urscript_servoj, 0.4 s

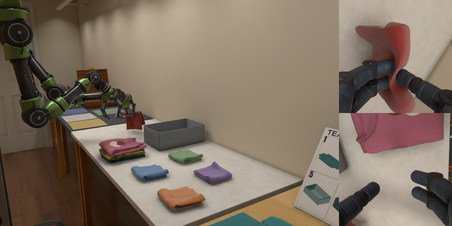R joints -12 0 123 -10 -78 -168, 514 -153 202, 11 0 -99, -99 4 -11, 39, tips 0 -29 145, 12 28 147, -12 28 147. L joints -24 27 64 -69 -61 -102, 733 105 140, 44 31 -84, 69 48 54, 2, tips 0 9 142, 12 -11 144, -12 -10 144. Torso joints 694. Base. Camera 57 -1664 538, 47 86 -21, 88 -48 -3
servoj([-0.2076, 0.0018, 2.1537, -0.1806, -1.3669, -2.9255]) # right
rq_move(176) # right
set_thumb([0.000, -0.029, 0.145]) # right
set_index([0.012, 0.028, 0.147]) # right
set_middle([-0.012, 0.028, 0.147]) # right
servoj([-0.4110, 0.4738, 1.1253, -1.2089, -1.0576, -1.7806]) # left
rq_move(250) # left
set_thumb([0.000, 0.009, 0.142]) # left
set_index([0.012, -0.011, 0.144]) # left
set_middle([-0.012, -0.010, 0.144]) # left
set_torso([0.694])
set_base([0.000, 0.000, 0.0000])

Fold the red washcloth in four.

set_index([0.012, 0.027, 0.147]) # right
servoj([-0.4733, 0.4394, 0.9978, -1.4805, -1.0686, -1.4966]) # left
rq_move(255) # left
set_thumb([0.000, -0.013, 0.128]) # left
set_index([0.012, 0.009, 0.135]) # left
set_middle([-0.012, 0.010, 0.135]) # left
